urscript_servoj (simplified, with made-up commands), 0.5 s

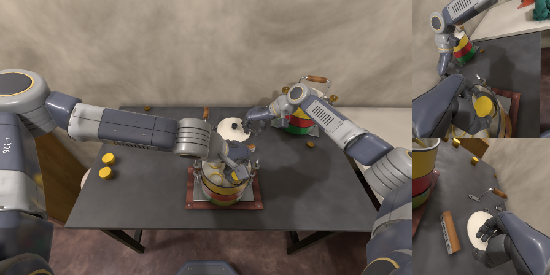R joints 37 70 -82 54 100 -62 -57, 612 -185 848, 0 1 -100, 43 90 1, 20, tips 15 29 124, 21 64 126, 4 64 125, -12 65 122, -27 66 109. L joints 18 94 -102 109 65 -46 59, 379 -90 932, -13 -11 -99, -67 74 1, 23, tips 15 -20 124, 15 -71 125, 6 -45 63, -10 -42 56, -22 -42 51. Torso joints 557. Base. Head 0 50. Camera 111 -1 1414, 64 0 -77, 0 -100 0
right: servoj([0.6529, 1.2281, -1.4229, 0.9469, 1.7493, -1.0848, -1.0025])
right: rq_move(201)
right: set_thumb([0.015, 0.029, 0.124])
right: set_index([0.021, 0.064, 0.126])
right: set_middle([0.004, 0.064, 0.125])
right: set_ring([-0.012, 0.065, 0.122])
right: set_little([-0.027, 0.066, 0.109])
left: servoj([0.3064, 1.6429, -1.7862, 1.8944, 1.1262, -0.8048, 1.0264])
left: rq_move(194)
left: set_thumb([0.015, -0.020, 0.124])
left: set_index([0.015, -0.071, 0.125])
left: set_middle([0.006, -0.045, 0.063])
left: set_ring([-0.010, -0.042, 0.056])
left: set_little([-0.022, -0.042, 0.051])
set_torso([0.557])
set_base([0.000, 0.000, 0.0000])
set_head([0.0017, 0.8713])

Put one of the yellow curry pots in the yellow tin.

right: servoj([0.6523, 1.2281, -1.4227, 0.9455, 1.7497, -1.0851, -1.0034])
right: set_index([0.021, 0.065, 0.125])
right: set_little([-0.028, 0.066, 0.109])
left: servoj([0.2986, 1.6076, -1.8106, 1.8846, 1.0780, -0.7962, 1.0415])
left: rq_move(234)
left: set_thumb([0.015, -0.033, 0.122])
left: set_index([0.017, -0.058, 0.122])
left: set_ring([-0.010, -0.043, 0.056])
set_base([0.000, 0.000, 0.0001])
set_head([0.0006, 0.8710])
